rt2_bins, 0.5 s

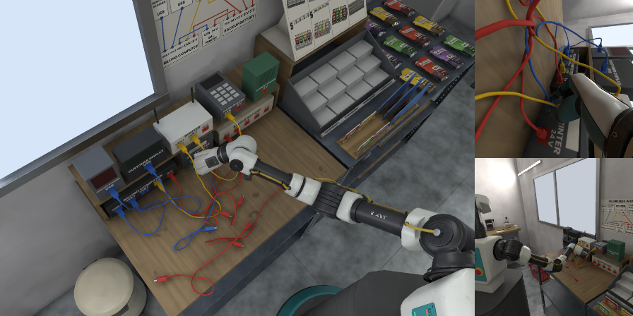R 673 -495 866, 54 -45 -71, 67 74 4, 4, tips 15 33 124, 16 58 126, 7 45 63, -11 43 57, -22 42 51. Base. Camera 502 108 1967, 2 -51 -86, -99 -12 5

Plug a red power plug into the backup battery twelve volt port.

0 128 128 128 128 128 128 197 126 106 133 125 152 134 127 128 133 129 126 133 128 127 134 128 128 128
